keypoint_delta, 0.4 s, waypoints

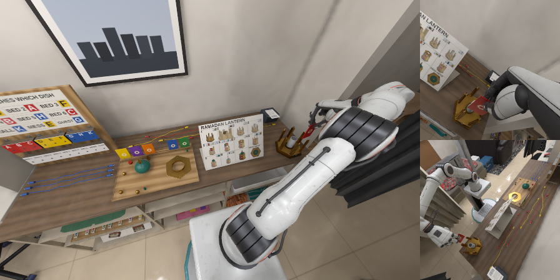R 584 525 588, -3 100 4, -35 -5 94, 0, tips 21 56 176, 33 74 178, 9 75 177, -14 61 80, -31 59 72. Base. Head -15 48. Camera 1597, 0 74 67, 100 0 0

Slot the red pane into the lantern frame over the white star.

R514524497502500502503500502t502522492i498488496m499490495r500500500l501500501 B500500500 E500500
